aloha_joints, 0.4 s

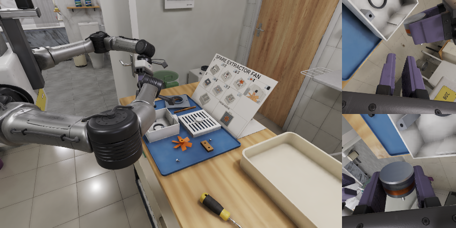R joints 101 49 -104 113 -65 46 -105, 491 -112 156, 5 64 -77, -36 -71 -61, 42. L joints 95 23 -90 87 127 -70 12, 515 -22 200, -30 -56 -77, -62 -50 60, 14. Torso joints 380. Base. Camera 282 -810 598, 36 74 -57, 90 -43 1
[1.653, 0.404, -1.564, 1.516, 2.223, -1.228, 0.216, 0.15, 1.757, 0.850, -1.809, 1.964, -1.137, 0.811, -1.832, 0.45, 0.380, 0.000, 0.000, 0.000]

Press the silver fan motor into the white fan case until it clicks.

[1.756, 0.349, -1.674, 1.855, 1.585, -0.772, 0.412, 0.15, 1.763, 0.880, -1.848, 1.815, -0.785, 1.035, -1.407, 0.36, 0.380, 0.000, 0.000, 0.000]
